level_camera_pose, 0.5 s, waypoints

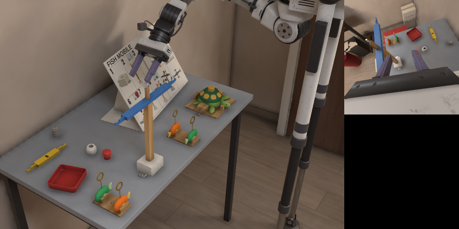R -105 730 1284, -44 67 -60, -79 2 61, 54. Base. Camera 1040, 0 57 82, 100 0 0
R474682571456567440421502561054 B500500500

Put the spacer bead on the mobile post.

R445722574455577455431502572054
